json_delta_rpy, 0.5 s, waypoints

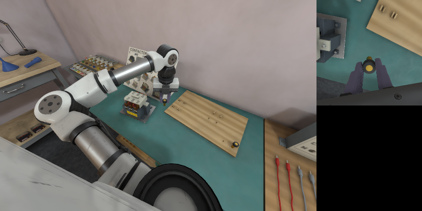R 625 128 171, 0 -1 -100, 31 -95 1, 24. Base. Head 20 47. Camera 245 27 551, 64 23 -73, 34 -94 0

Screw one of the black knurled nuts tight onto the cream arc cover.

{"arm": {"position": {"x": 11.9, "y": 99.9, "z": 5.0}, "rotation": {"roll": 0.5, "pitch": 0.0, "yaw": 5.0}, "grip": 0.11}, "base": {"forward": 0.0, "left": 0.1, "turn_left": 0.0}}
